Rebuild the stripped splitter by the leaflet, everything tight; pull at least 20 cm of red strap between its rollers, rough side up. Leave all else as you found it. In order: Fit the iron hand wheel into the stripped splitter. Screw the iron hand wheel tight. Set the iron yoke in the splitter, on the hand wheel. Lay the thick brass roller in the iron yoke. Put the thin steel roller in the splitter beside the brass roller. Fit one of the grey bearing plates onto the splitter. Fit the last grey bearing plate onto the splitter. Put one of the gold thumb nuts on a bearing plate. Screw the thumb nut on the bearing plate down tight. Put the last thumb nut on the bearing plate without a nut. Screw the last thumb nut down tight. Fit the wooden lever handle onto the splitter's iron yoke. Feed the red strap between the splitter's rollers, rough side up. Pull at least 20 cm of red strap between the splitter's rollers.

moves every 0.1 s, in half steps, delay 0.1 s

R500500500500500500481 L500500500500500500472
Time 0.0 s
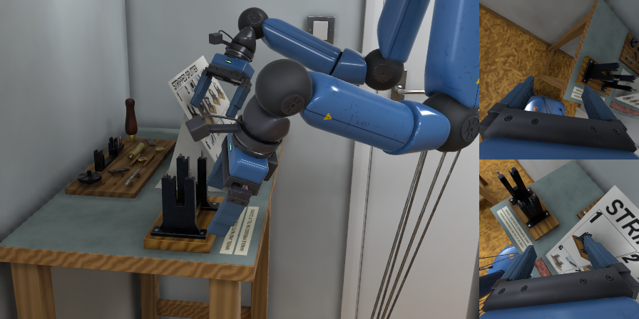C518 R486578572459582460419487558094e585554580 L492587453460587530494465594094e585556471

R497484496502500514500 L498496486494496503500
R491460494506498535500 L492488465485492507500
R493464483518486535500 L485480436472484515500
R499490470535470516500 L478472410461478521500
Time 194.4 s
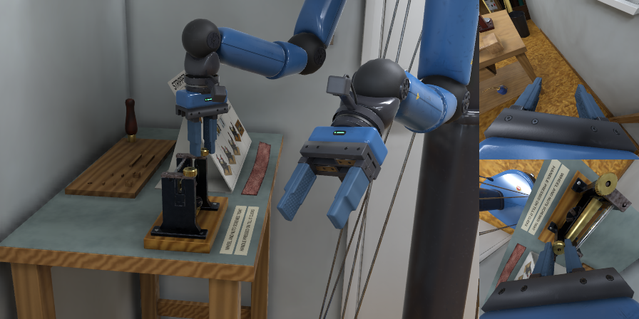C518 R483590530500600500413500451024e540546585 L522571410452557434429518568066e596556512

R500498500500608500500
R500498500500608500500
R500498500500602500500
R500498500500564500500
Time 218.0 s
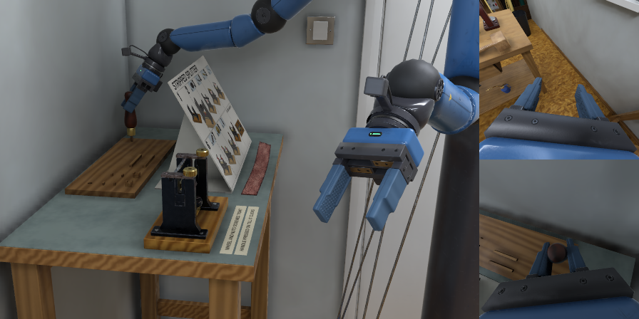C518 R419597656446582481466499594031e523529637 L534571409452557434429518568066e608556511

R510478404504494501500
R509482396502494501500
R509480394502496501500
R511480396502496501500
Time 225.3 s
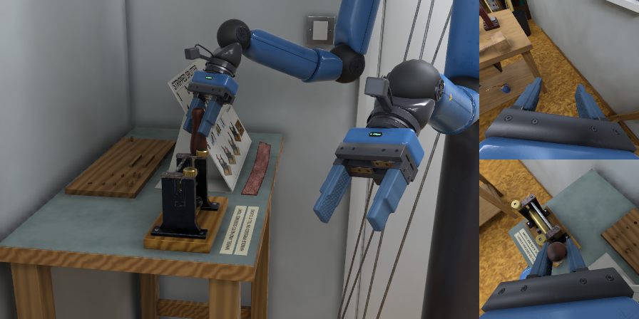C518 R478583542466581453419500559030e568555605 L534571409452557434429518568066e608556511

R500500500
hold
hold
hold
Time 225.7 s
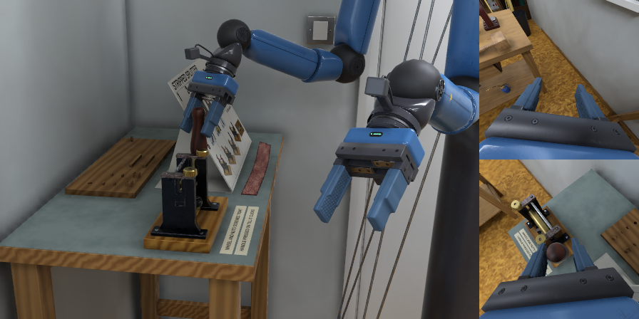C518 R478583542466581453419500559051e568555605 L534571409452557434429518568066e608556511

hold
R515474519502500499500
R531456537503500497500
R542480542511498493500
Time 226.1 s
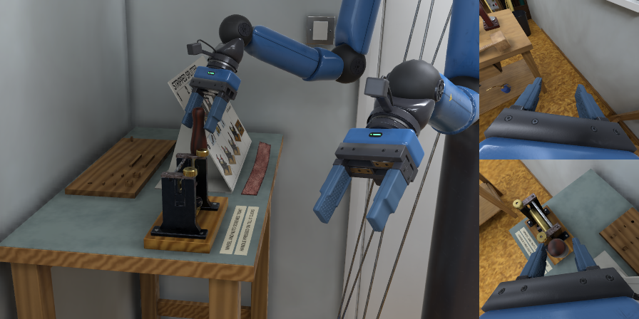C518 R480579545466582454419500559051e568555605 L534571409452557434429518568066e608556511

R551522542520498489500
R556556541526498483500
R561580542530496480500
R563588541531496477500
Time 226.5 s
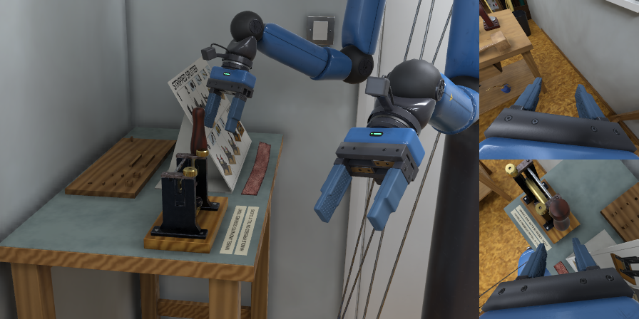C518 R492586554475591467418499558051e574556608 L534571409452557434429518568066e608556511

R563588543533496477500
R561586544533496477500
R559582542530496480500
R546562531523496484500
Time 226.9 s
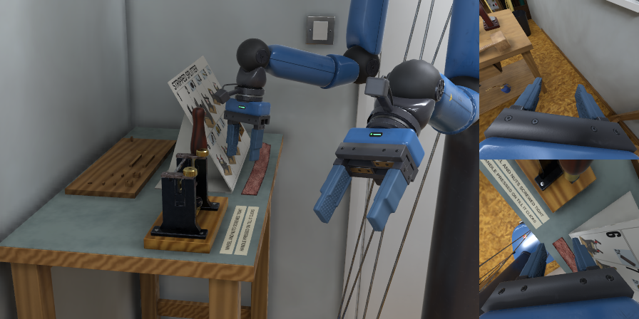C518 R506605564493599490416499555051e578556610 L534571409452557434429518568066e608556511

R532540520515498488500
R515520508
R505506503502500499500
hold
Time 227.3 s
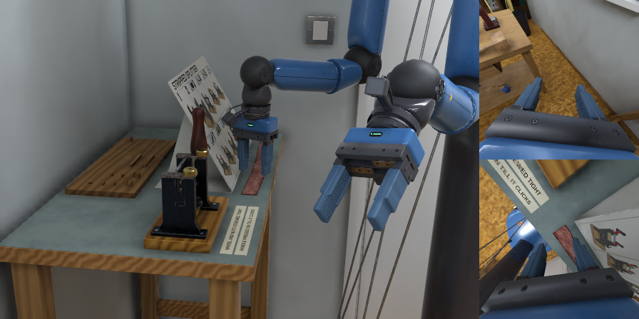C518 R511613567500600500416500554051e579556610 L534571409452557434429518568066e608556511

hold
B499500499
B498498489
B496495471
B494492456
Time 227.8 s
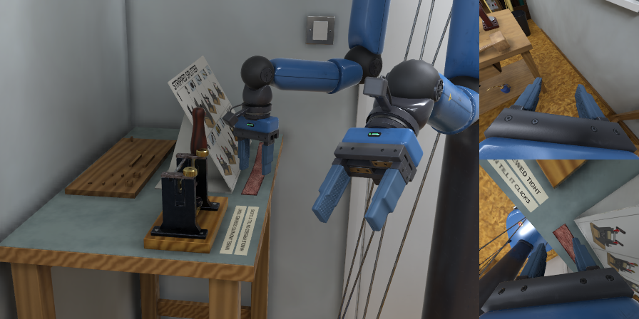C518 R512613569500600500416500555051e580556611 L532571410451558435430518569066e607556511

B493491450
B494492455
B497495470
hold
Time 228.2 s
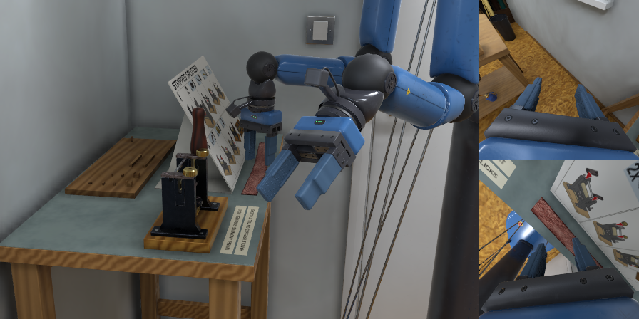C518 R516613588500600500425500566051e589556619 L514571427442557442440519578066e602556516

R498498492502500499500
hold
hold
hold
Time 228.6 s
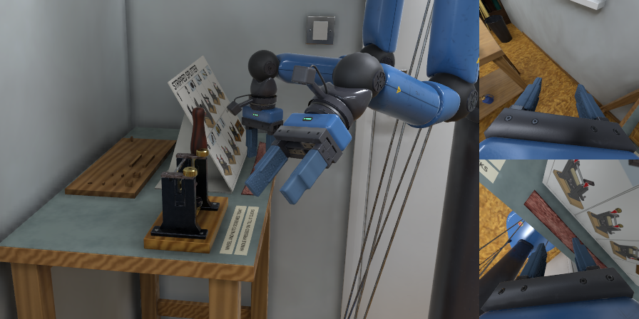C518 R516613589500600500426500567051e590556620 L511571429441558443441518579066e601556517

hold
hold
hold
hold
